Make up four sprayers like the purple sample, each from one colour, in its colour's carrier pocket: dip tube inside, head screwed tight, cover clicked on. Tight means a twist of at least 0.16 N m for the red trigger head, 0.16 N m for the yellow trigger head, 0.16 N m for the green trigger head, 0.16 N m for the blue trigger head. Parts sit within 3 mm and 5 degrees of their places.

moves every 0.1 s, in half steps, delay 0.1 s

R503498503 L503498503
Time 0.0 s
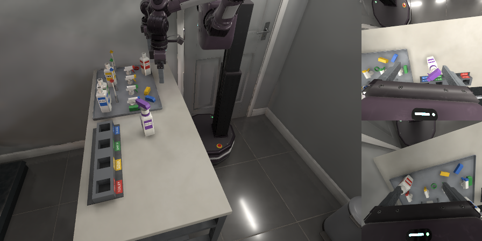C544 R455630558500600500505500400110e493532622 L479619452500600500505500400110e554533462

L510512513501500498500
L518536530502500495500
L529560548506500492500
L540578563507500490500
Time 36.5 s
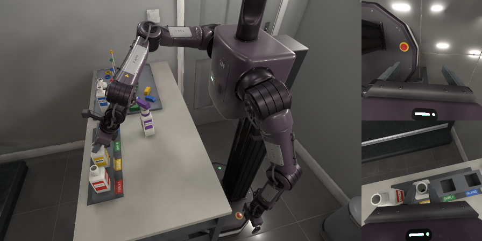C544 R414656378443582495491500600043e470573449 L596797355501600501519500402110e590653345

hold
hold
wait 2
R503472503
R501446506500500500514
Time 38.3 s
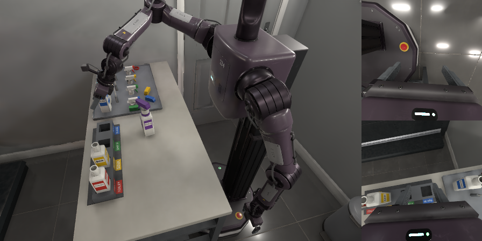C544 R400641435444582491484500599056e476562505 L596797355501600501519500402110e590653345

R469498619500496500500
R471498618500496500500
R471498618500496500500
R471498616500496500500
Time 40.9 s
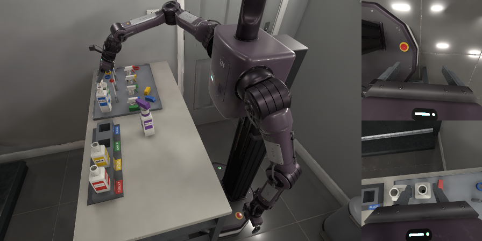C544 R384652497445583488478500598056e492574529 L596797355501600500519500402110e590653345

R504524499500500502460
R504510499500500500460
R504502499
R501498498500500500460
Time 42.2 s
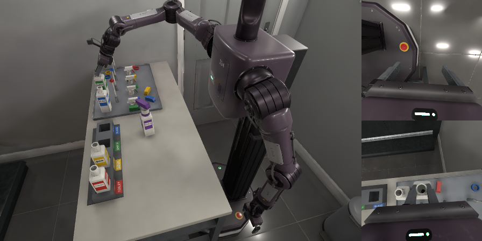C544 R384639497445582488478500598025e493571530 L596797355501600500519500402110e590653345

R505400486
R507414471
R514432449500498500500
R522452431
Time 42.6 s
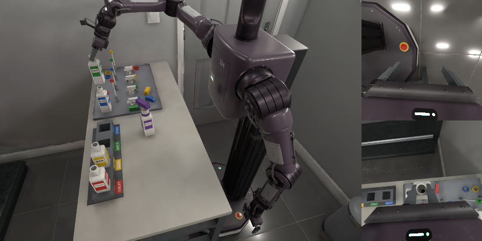C544 R385615493445583487477500597025e493562527 L596797355501600500519500402110e590653345

R525472409
R530488394500498500500
R532502385500496500500e477480466
R533508383
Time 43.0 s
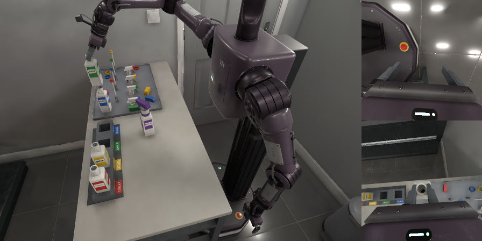C544 R390610472445583486476500597025e489558521 L596797355501600500519500402110e590653345

R533516383500498500500
R533524385500496500500
R532532387
R531540391e466494438
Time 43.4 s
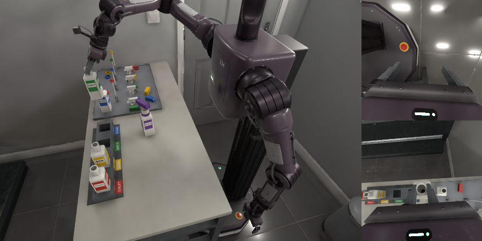C544 R397615446446583485473500596025e482556510 L596797355501600500519500402110e590653345

R531546391500498500500
R530550396
R530554398
R528558403498498500500
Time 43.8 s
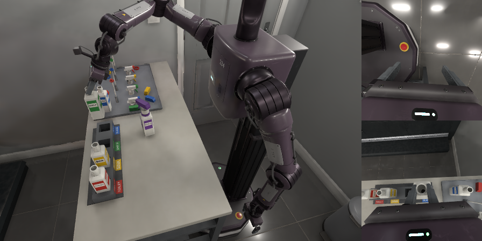C544 R402625425446583485473500596025e476557499 L596797355501600501519500402110e590653345

R523560418
R520558439e481520441
R513550468
R506540490
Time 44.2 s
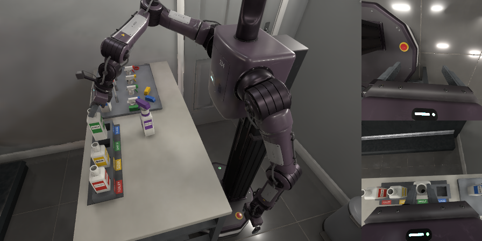C544 R407638406446583484472500596025e470561484 L596797355501600501519500402110e590653345

R502520501
R501506504
hold
hold
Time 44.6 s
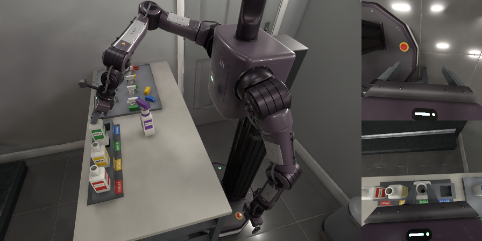C544 R407644404446582484472500596025e469564482 L596797355501600501519500402110e590653345

hold
hold
R501498504
R501498506
hold
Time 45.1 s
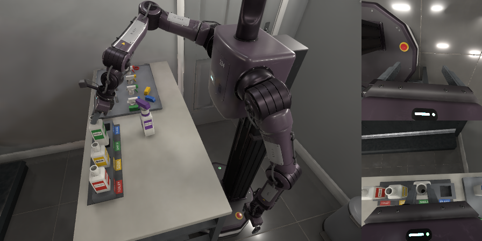C544 R407644405446583484472500596025e469564482 L596797355501600501519500402110e590653345

hold
hold
R503504503
R503510503
R503512503500500502500
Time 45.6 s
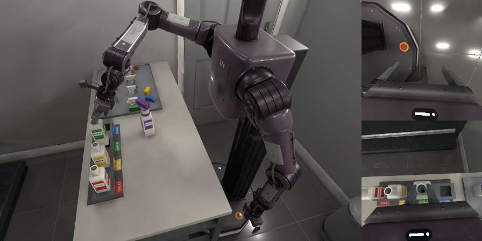C544 R407645405446583484472500596025e469564483 L596797355501600501519500402110e590653345

R503514503
R502518501
R502520501
R502522501
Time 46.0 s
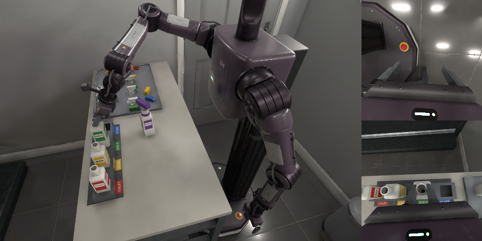C544 R407649405445582484472500596025e468566482 L596797355501600501519500402110e590653345

R502522501
R502522501
R502520501
R502516501
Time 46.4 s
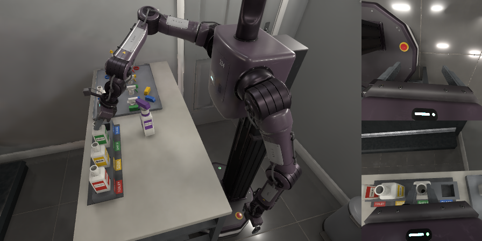C544 R407654405445582484472500596025e468569482 L596797355501600501519500402110e590653345

R500512502
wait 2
R502498501
hold
R502498501500500500517
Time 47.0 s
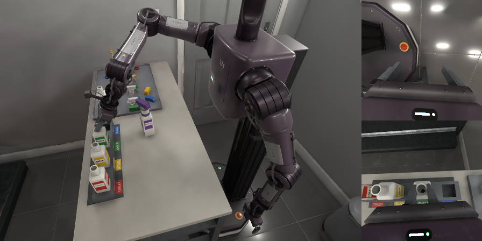C544 R407657405445582484472500596025e467570481 L596797355501600501519500402110e590653345

hold
hold
hold
hold
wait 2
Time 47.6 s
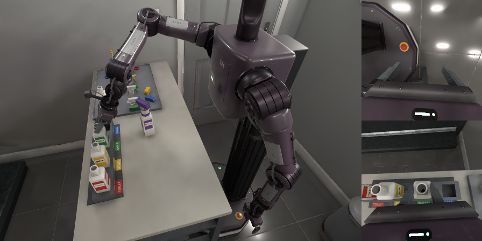C544 R407656405445582484472500596042e467570481 L596797355501600501519500402110e590653345

hold
R502476501
R501452504500500500514
R499440515
R495440530
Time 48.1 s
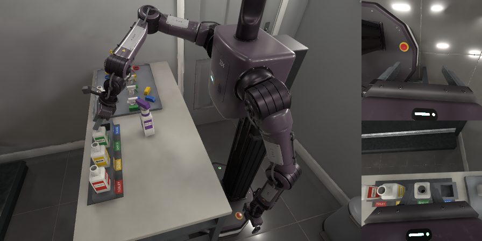C544 R407648406445582484472500596042e468566484 L596797355501600501519500402110e590653345

R487452557500502500500e515474544
R481470581500504500500e519482561
R475486601500504500500e522496573
R472494612500504500500e525504578
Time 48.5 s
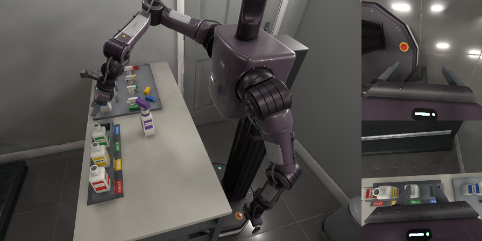C544 R404641419445582485473500596056e471563492 L596797355501600501519500402110e590653345

R472498614500506500500e529508575
R472498612500506500500e532510570
R474500611500506498500e532512564
R474498611500506500500e533512558
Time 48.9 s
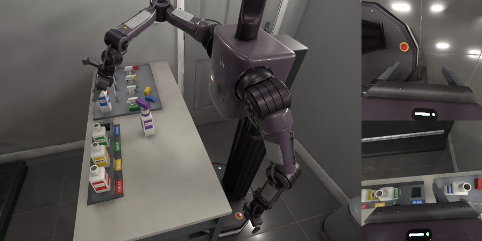C544 R397641448445582487478500598056e480565513 L596797355501600500519500402110e590653345

R474500611500506500500e533512552
R473502608500504500500
R476510594500504500500
R482516577
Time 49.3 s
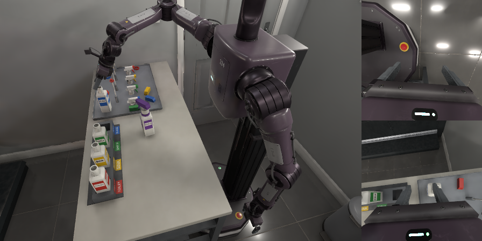C544 R391641469445582489481500598056e486567521 L596797355501600500519500402110e590653345

R489524548
R497528521
R501516504
R502504500
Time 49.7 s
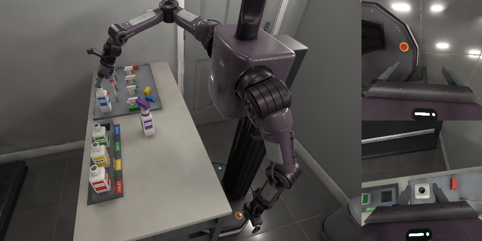C544 R389647479445583489482501598056e488571525 L596797355501600500519500402110e590653345

hold
hold
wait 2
R503496495
hold
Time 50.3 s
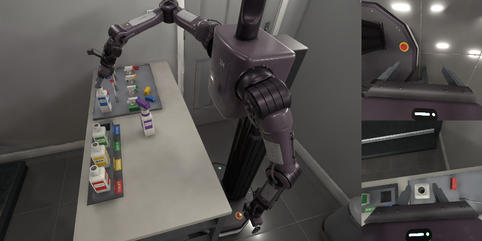C544 R389647479444582489482500598056e488571525 L596797355501600500519500402110e590653345

hold
hold
R503514497
R503530497
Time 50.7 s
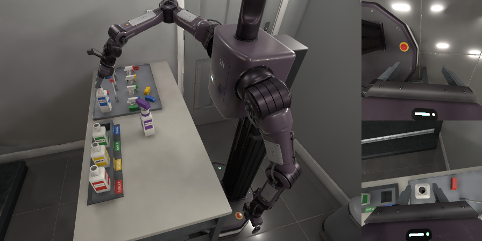C544 R389647478444582489482500598056e488571525 L596797355501600500519500402110e590653345

R504536499502500500500
R504534499502500500460
R501522498500500502460
R504512499500500500460
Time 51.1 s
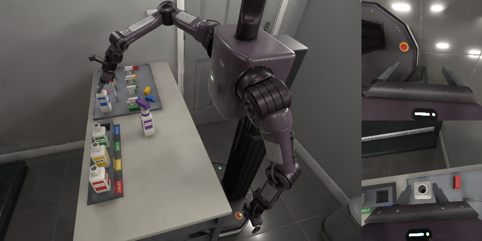C544 R389656478445583490482500598056e487573524 L596797355501600500519500402110e590653345

R504502499500500500500
hold
R502498500500500500460
hold
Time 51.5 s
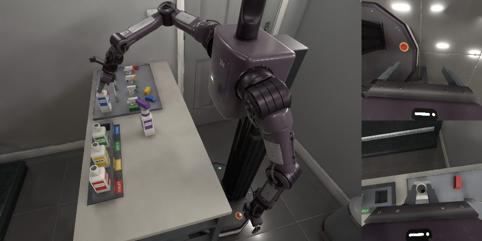C544 R389656478445583490482500598025e487574524 L596797355501600500519500402110e590653345

hold
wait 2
R505472495
R507448486
R513438460500498500500
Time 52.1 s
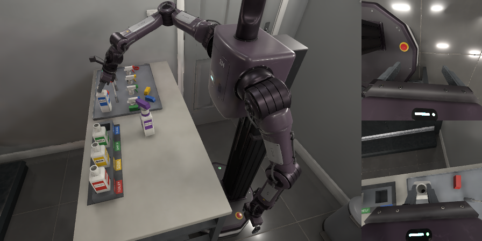C544 R390655478445583490482500598025e487573524 L596797355501600500519500402110e590653345

R520444431500496500500
R526452403500494500500
R530464386500492500500
R532472379500492500500e465472441
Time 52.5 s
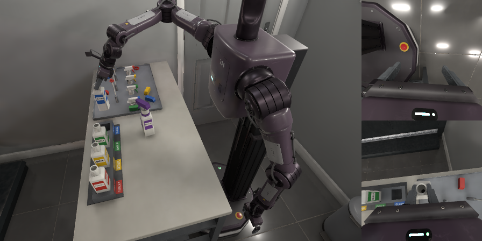C544 R393643463445583488479500598025e485569521 L596797355501600500519500402110e590653345

R533478383500494500500
R529490400500496500500
R524506422500496500500
R514522455
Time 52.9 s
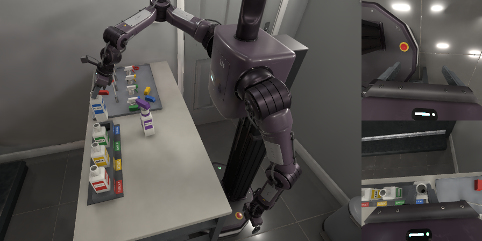C544 R399638438446583486475500597025e477564508 L596797355501600501519500402110e590653345

R504532484
R501524498
hold
hold
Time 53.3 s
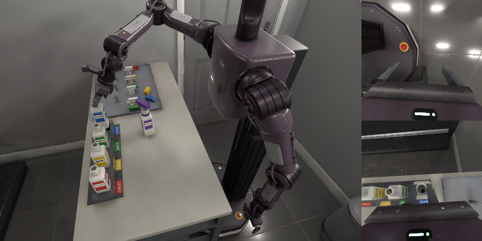C544 R400644432446583485474500596025e474566504 L596797355501600500519500402110e590653345

hold
hold
R502498501
R503498503
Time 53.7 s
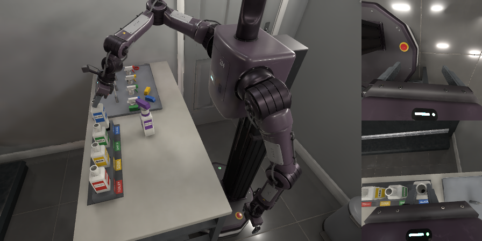C544 R400644432446583485473500596025e475566504 L596797355501600501519500402110e590653345

hold
R501498504
hold
hold
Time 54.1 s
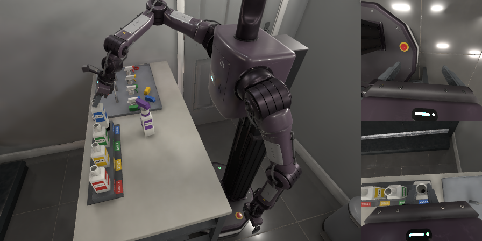C544 R400644432446583485473500596025e475566504 L596797355501600501519500402110e590653345

hold
R504504499
R504510499499502502500
R504514499
R502516501
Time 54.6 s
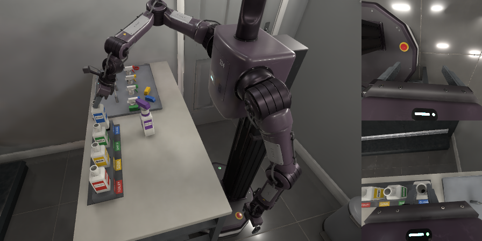C544 R400646432445582485474500597025e475567504 L596797355501600501519500402110e590653345

R502516501
R502518501
R502522500
R502524500e496502491
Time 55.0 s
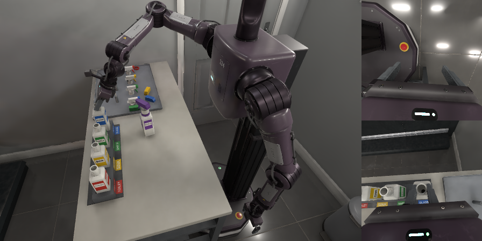C544 R400650432445582485474500597025e474569504 L596797355501600500519500402110e590653345

R502522500e496504493
R502518500
R502516501
R502512501
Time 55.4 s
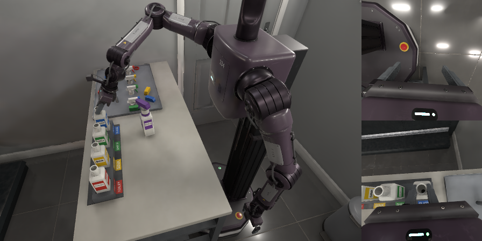C544 R400655432445582485474500597025e473570503 L596797355501600501519500402110e590653345

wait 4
R502500500500500500517
hold
hold
hold
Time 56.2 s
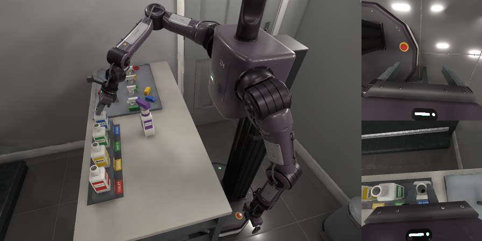C544 R400656432445582485474500597025e473571503 L596797355501600500519500402110e590653345

hold
hold
hold
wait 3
R502474501
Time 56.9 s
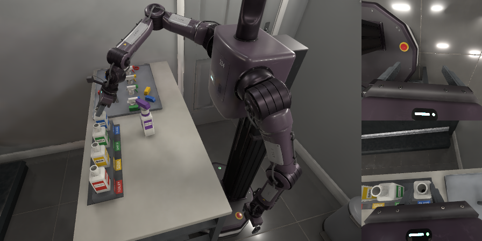C544 R400657432445582485474500597042e473571503 L596797355501600501519500402110e590653345

R503450503500500500494
R503438514
R502440533500504500500
R502454559500506500505
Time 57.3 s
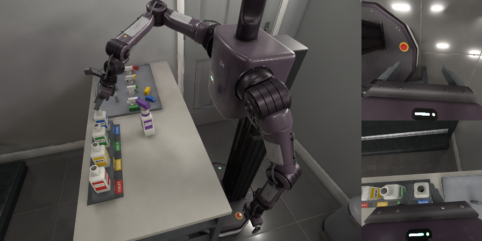C544 R401645435445582486475500597036e476567507 L596797355501600501519500402110e590653345

R500468584502508500500
R501482605502510500500e542496562
R500490617500512500500e547504565
R501494621500514500500e551514566
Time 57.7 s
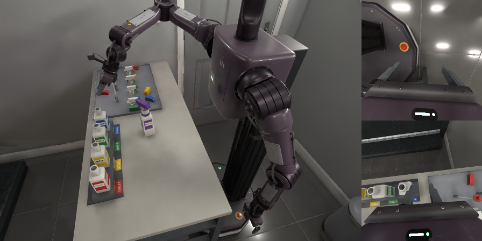C544 R401640454444582490481500598036e483566517 L596797355501600500519500402110e590653345

R503496621500516500500e549520558
R502496619500516500500e550520552
R501498615500512498500
R502504600500508500500
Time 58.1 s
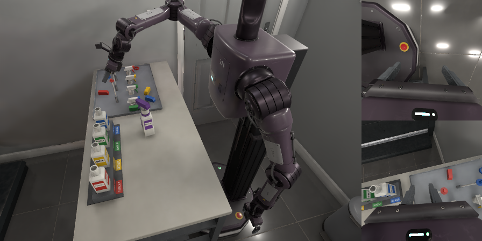C544 R401639481443582495493500600036e495570531 L596797355501600500519500402110e590653345

R502514582502506500500
R500522551502504500500
R501528522
R503518505500502500500
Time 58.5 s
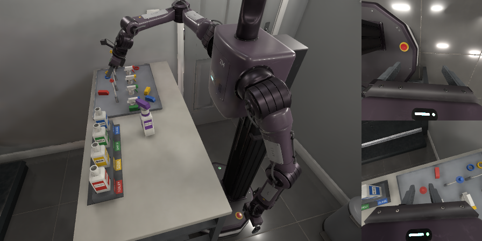C544 R401644497444583498496500600036e503575537 L596797355501600500519500402110e590653345

hold
hold
R502496500
hold
R501504498
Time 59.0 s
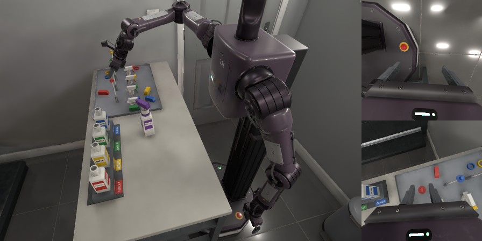C544 R401645497444583498497500600036e503576537 L596797355501600500519500402110e590653345

R501514498
R501522498
R501522498500500502500
R502518500500500502464
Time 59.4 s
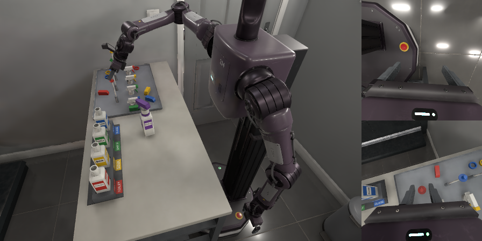C544 R401650497443582498497500600036e502577537 L596797355501600500519500402110e590653345

R504512499
hold
hold
hold
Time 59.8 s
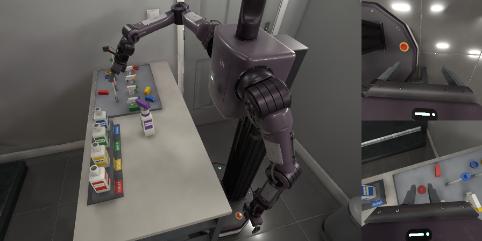C544 R401651497443582498497500600016e502577537 L596797355501600500519500402110e590653345

hold
R502498500
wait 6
R503498495
hold
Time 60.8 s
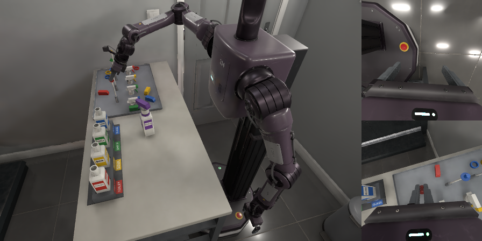C544 R401651497443582498497500600010e502577537 L596797355501600500519500402110e590653345

hold
hold
R501470498
R503440497
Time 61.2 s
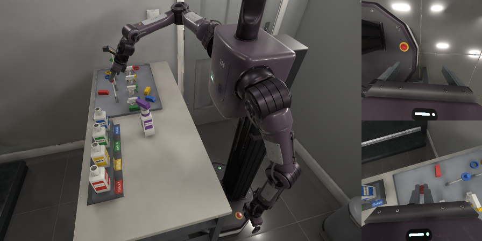C544 R401651497443582499497500600010e502577537 L596797355501600500519500402110e590653345

R505420495
R504412484500498500500
R508414457500494500500
R512422425500492500500e475460475
